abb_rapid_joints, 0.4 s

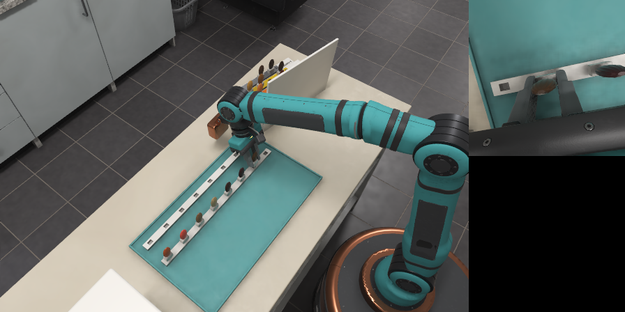R joints -18 9 100 3 91 10, 631 196 51, -34 -5 -94, -13 99 0, 25. Base. Camera 150 753 1096, 42 -41 -81, -70 -72 0
MoveAbsJ [-17.7,9.3,99.6,3.4,90.7,9.6], vmax, fine, tool0;
g_MoveTo 25.0;
Set_base [0.0,0.0,0.0];

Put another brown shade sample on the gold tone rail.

MoveAbsJ [-15.5,10.6,94.4,2.7,94.8,8.0], vmax, fine, tool0;
g_MoveTo 17.1;
Set_base [0.0,0.2,0.0];
